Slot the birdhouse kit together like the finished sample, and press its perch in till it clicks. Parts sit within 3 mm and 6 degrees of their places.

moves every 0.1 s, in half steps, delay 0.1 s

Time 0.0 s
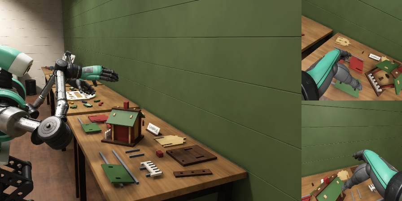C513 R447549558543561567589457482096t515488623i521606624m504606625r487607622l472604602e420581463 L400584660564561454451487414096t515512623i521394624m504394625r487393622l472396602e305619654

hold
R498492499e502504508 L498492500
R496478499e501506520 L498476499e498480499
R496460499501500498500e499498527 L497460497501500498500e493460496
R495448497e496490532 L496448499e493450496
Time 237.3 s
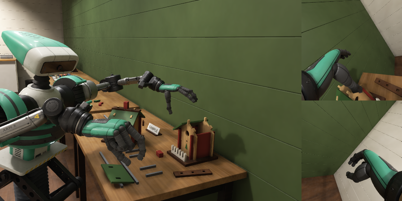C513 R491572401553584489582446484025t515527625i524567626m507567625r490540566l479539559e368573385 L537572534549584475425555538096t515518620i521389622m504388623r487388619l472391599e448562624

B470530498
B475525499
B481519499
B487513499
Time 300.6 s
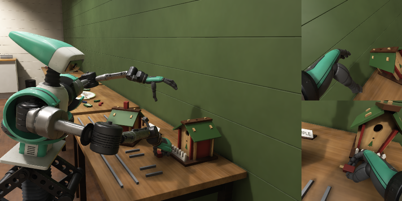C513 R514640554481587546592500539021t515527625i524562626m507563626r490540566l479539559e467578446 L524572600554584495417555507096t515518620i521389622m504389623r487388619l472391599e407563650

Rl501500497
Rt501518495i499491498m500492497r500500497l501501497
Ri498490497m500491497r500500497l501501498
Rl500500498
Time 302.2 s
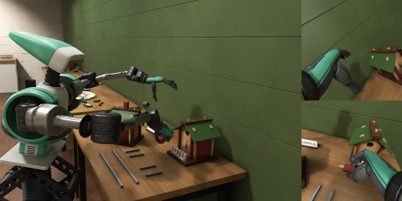C513 R516618554481587546592499539019t515528624i523562625m506563625r490542556l478542551e467568444 L524572600554584495416555507096t515518620i521389622m504389623r487388619l472391599e407563650

R517392502496490485500e496452501
R517394504494486477500
R519402503493484471500
R519414503492484469500
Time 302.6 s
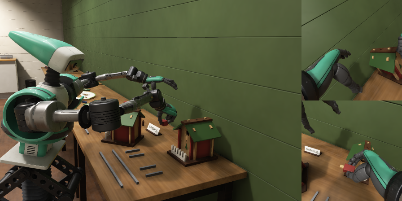C513 R520596555490591541587488548019t515528624i523562625m506563625r489542556l478542551e467558445 L524572600554584495417555507096t515518620i521389622m504389623r487388619l472391599e407563650

R521424501492482469500
R521434501492482469500e495472503
R519442501492482469500
R517448502492482469500
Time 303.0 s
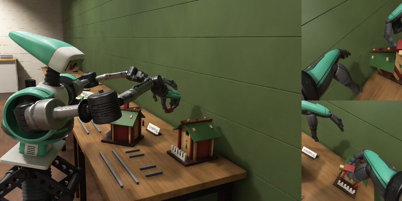C513 R525580555506593535575472560019t515528624i523562625m506563625r489542556l478542551e466552447 L524572600554584495416555507096t515518620i521389622m504389623r487388619l472391599e407563650

R517452502492484469500
R519456501492484467500
R517460502492482467500
R519462501492482469500
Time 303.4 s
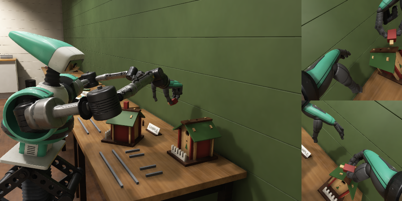C513 R530570555524592531558460571019t515528624i523562625m506563625r489542556l478542551e466549448 L524572600554584495417555507096t515518620i521389622m504389623r487388619l472391599e407563650

R519466501494482469500
R516468500494482469500e500496502
R518472499492484469500e498496499
R516474500492484469500e500502500
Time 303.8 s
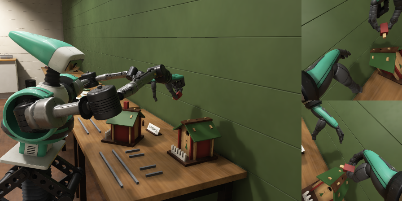C513 R534563555541586531538453580019t515528624i523562625m506563625r489542556l478542551e466549448 L524572600554584495417555507096t515518620i521389622m504389623r487388619l472391599e407563650

R516478500492482467500e502508500
R518478499492482467500
R518482499492482469500
R519484501492482469500
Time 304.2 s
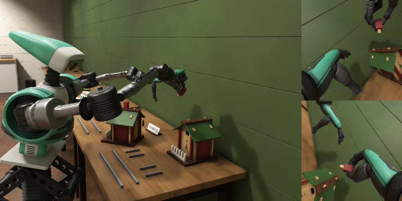C513 R539558556556576532515452587019t515528624i523562625m506563625r489542556l478542551e466550448 L524572600554584495416555507096t515518620i521389622m504389623r487388619l472391599e407563650

R519488501492484469500
R518492499492484469500
R520494499492482467500
R522498498492482467500
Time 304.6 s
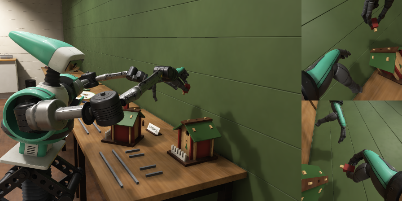C513 R543555556568564536493457590019t515528624i523562625m506563625r489542556l478542551e468554450 L524572600554584495417555507096t515518620i521389622m504389623r487388619l472391599e407563650

R522502498492482467500
R520506499492482467500
R522514498490482470500
R525524500490484470500e504536517
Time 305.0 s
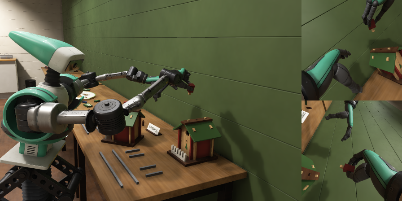C513 R549555556576549543471466590019t515528624i523562625m506563625r489542556l478542551e469562452 L524572600554584495417555507096t515518620i521389622m504389623r487388619l472391599e407563650

R525542500492484469500e504542517
R529564499493484471500
R525584500495488479500
R518596499497494488500
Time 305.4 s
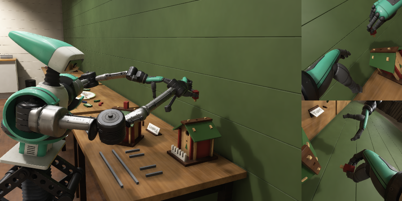C513 R554565556579535550455479587019t515528624i523562625m506563625r489542556l478542551e470572456 L524572600554584495417555507096t515518620i521389622m504389623r487388619l472391599e407563650

R510586499
R504564499
R500538500
hold
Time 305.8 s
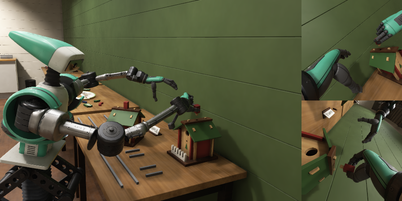C513 R556582556579533551452481586019t515528624i523562625m506563625r489542556l478542551e469584459 L524572600554584495416555507096t515518620i521389622m504389623r487388619l472391599e407563650

hold
hold
hold
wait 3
R503504505499502502500e502490501
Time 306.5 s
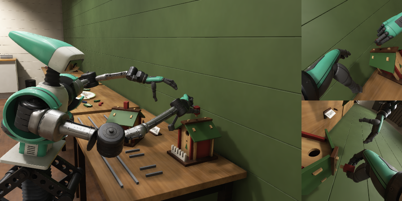C513 R556583557580533551453481586019t515528624i523562625m506563625r489542556l478542551e468585459 L524572600554584495417555507096t515518620i521389622m504389623r487388619l472391599e407563650

R505510511499506504500
R502514510
R501514506499502502500
R500510502
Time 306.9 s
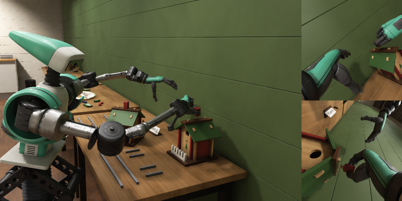C513 R557585558580535549455481587019t515528624i523562625m506563625r489542556l478542551e469584460 L524572600554584495417555507096t515518620i521389622m504389623r487388619l472391599e407563650

R498502500500500500500
hold
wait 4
R500502500
R500504500498498500500
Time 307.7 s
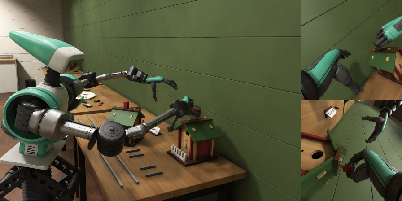C513 R557586558580535548456481588019t515528624i523562625m506563625r489542556l478542551e469584460 L524572600554584495417555507096t515518620i521389622m504389623r487388619l472391599e407563650

R500506502
R500504500
R499504496
R498502492
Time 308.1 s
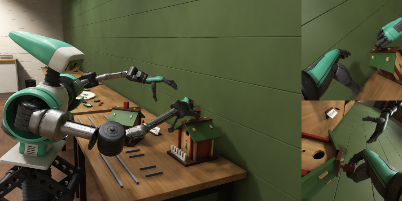C513 R557587559580536549455481587019t515528624i523562625m506563625r489542556l478542551e469585461 L524572600554584495417555507096t515518620i521389622m504389623r487388619l472391599e407563650

R498502492
R499500494499500502500
R500500502487500505500
R502498510475500506500
